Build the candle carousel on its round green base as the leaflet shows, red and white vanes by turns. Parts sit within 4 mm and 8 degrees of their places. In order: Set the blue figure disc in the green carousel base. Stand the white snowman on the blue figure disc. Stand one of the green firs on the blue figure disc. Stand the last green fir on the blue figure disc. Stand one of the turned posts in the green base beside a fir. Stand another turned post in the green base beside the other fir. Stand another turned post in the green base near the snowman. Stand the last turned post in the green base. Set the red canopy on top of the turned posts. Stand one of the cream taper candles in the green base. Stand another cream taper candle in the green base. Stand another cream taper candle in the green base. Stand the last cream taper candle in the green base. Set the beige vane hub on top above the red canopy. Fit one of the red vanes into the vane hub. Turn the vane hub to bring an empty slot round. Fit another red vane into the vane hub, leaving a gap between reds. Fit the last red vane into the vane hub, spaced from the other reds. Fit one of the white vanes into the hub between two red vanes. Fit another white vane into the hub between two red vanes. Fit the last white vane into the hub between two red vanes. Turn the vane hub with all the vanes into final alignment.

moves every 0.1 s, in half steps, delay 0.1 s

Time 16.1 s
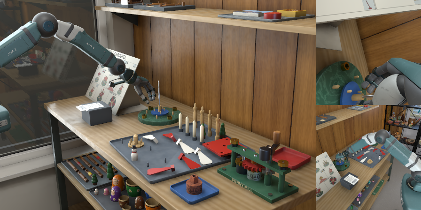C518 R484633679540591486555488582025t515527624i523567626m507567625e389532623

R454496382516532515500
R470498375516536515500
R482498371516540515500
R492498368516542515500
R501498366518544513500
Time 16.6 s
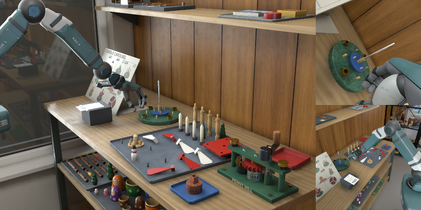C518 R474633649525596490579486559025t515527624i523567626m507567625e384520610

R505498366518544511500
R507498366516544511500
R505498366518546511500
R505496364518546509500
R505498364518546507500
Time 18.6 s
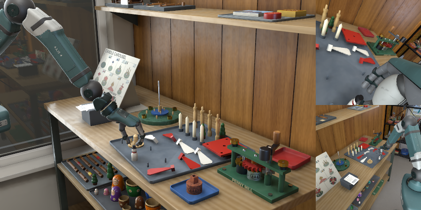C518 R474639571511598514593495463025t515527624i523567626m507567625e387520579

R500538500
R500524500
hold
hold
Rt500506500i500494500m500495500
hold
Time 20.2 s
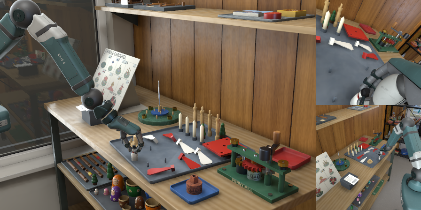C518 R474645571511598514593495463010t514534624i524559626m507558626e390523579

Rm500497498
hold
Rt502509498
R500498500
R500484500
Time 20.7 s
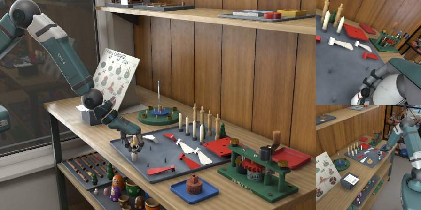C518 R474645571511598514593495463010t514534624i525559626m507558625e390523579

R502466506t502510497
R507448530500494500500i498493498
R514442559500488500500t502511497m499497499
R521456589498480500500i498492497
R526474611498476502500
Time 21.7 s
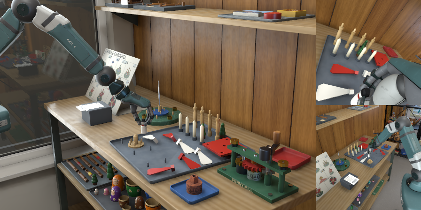C518 R484631610506599516599495491009t514534625i524559626m506557625e388521596

R530492629500478498500
R528494629500480500500
R530494629500480500500
R530494627500480500500
R530492627500482498500
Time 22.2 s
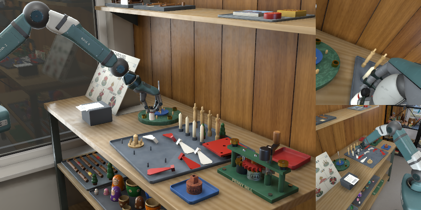C518 R492629643503599516599495510009t514534625i524559626m506557625e393530609

R530492627500482498500
R528494623500484498500
R524502609500486500500
R519510587500490500500
R510522550500494498500
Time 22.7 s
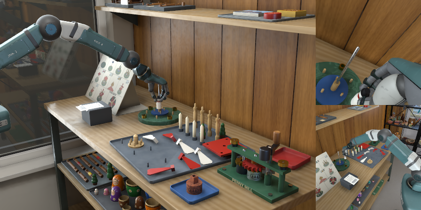C518 R499629673500599515597496525009t514534625i524559626m506557625e399544621

R503528520i498492497m500498499
R500518504
R500506502
hold
R500500500500500500500
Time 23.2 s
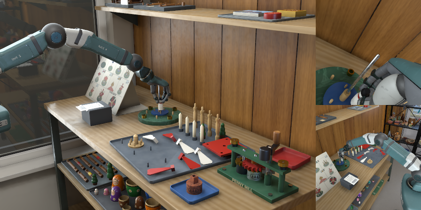C518 R500633678501599516596495527009t514534625i524559626m506558625e400548623

R500500498
R500502498502504502500
R500506498504506504500
R500506498502504504500
R500506498
R500504500
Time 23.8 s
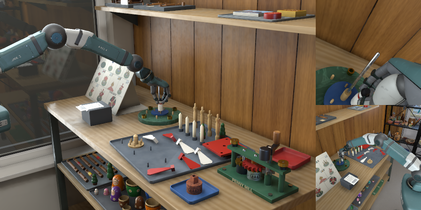C518 R500634678499599517597497524009t514534625i524559626m506558625e400549623

R500506500
R500508500
R500512500
hold
hold
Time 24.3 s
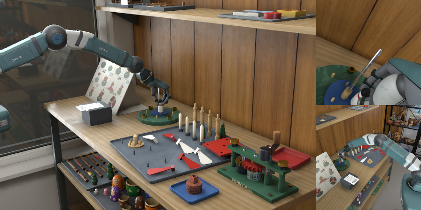C518 R500636678499599517597497524009t514534625i524559626m506558625e401550623

hold
R500508500
R500516500
hold
hold
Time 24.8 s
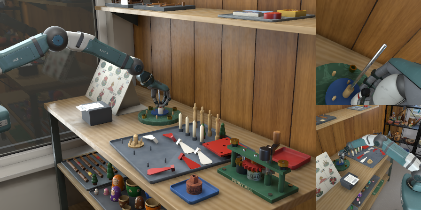C518 R500638678499599517597497524009t514534625i524559626m506558625e401551623

hold
R500502500
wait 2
Rt501506499i499496499m500499500
R500500500t500499500i500499500m500499500
R500498500t500498500i500502500m500502500
R500496498t500496500i500504500m500504500
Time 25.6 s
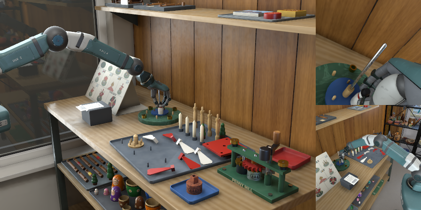C518 R500638678499599517597497524012t514532625i524560626m506558625e401551623

R502484488500502500500t501494499i500508499m500508500
R503468480500504500500m500508500
R501454476t501497500i500504500m500504501
R493452480t501500500i500499500m500501500
R462462493498496498500i500499500
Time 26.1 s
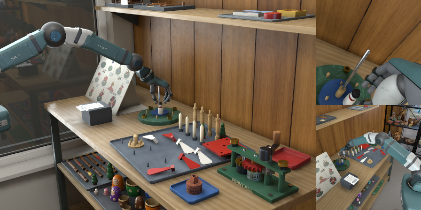C518 R499630673499599517597497522025t515527624i524567626m506566625e399544620

R426476508496488498500i500499500
R393488516494482498500t500501500
R375494520494480496500
R367496522494476496500
R365496521492476496500
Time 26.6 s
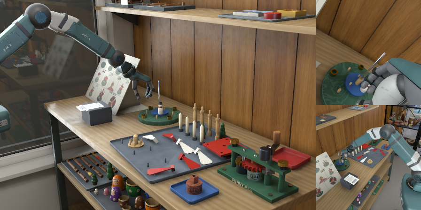C518 R473626676501599513593494537023t515528624i524566626m506566625e384525620

R367496524492474498500
R365498525492474496500
R365498525494472496500
R363498525494472496500
R363496525494470496500
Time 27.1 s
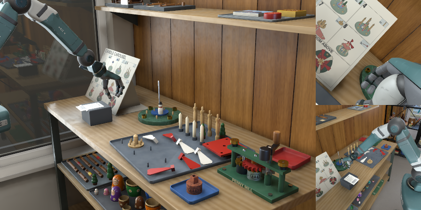C518 R439625681504600508581492558023t515528624i524566626m506566625e367512619

R365496525494468496500
R365498525494466496500
R363498525494466496500
R361498525496464494500
R361496525496462494500
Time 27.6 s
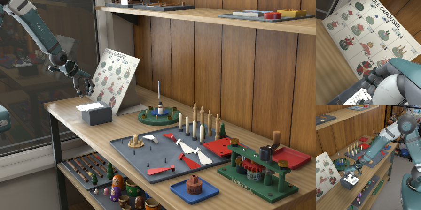C518 R405624686508600505560491580023t515528624i524566626m506566625e352505616

R361498525496460494500
R361498525496460494500
R359498525496458494500
R359496525496456494500
R359496525498456494500
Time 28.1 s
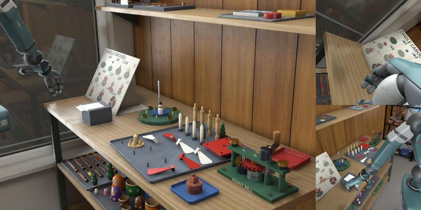C518 R371624691513599505526491596023t515528624i524566626m506566625e340502613

R357498525498454494500
R357498523498454494500
R357496523500454494500
R357496521500454494500
R355496517500454494500
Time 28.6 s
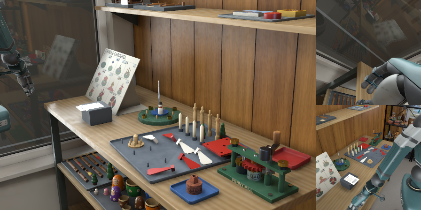C518 R337623696517598510486492599023t515528624i524566626m506566625e331501612

R356498507502454494500
R356498495502454494500
R357498479502454494500
R359496467502454494500
R363496453504454494500
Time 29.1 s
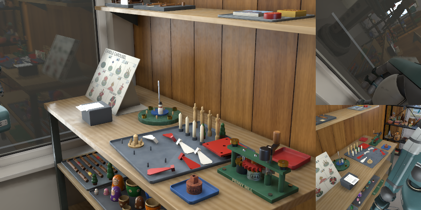C518 R303622694518596519447493585023t515528624i524566626m506566625e324501611

R368498444504454494500
R372498434504454494500
R374498428504454496500
R378498424504456496500
R388502428502458496500
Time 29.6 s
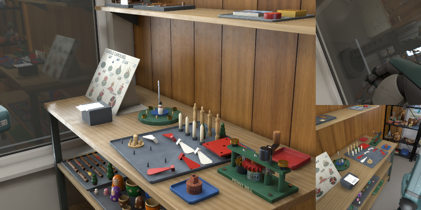C518 R272621678514594530418494557023t515528624i524566626m506566625e318500606

R416510447502470498500
R445518466500482500500
R471514483500492500500
R486506492
hold
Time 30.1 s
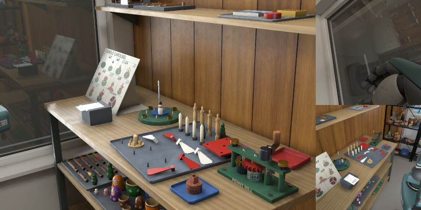C518 R260624670511594533410495543023t515528624i524566626m506566625e314501607

hold
R498500500500500500500
R498500500
hold
R498500500
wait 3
B500500499
B500500494
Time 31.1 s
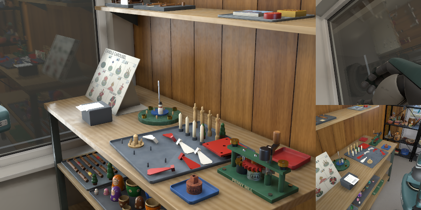C518 R259624670510594533410495543023t515528624i524566626m506566625e313501607

B500500488
B500500480
B500500474
B500500468
B500500462
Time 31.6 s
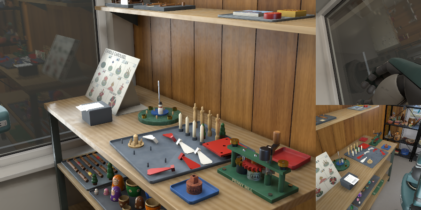C518 R265624674513594532413495549023t515528624i524566626m506566625e315501608

R502498500 B500500456
B500500450
B500500445
B500500439
B500500434
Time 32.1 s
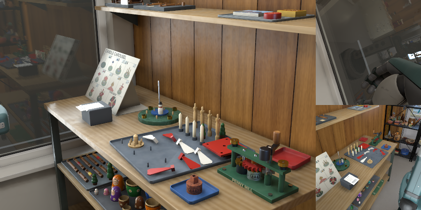C518 R283624682518594529423495563023t515528624i524566626m506566625e321501608

B500500430
B500500427
B500500424
R503500501 B500500420
B500500417
